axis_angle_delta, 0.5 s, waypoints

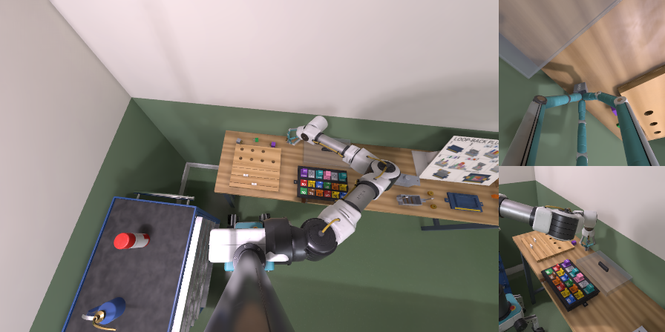R 635 -283 35, 26 27 -93, -30 94 18, 3, tips 0 -8 199, 6 4 199, -8 5 200. Base. Camera 33 -10 1108, 36 0 -93, -1 -100 0

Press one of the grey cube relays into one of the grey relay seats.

position: -0.5 0.2 1.0; rotation: 0.15 0.94 -0.31 0.4; gripper: 0.8; thumb: 0.0 -0.4 0.2; index: 0.3 0.1 0.1; middle: 0.0 0.0 0.0
base: 0.0 0.0 0.0
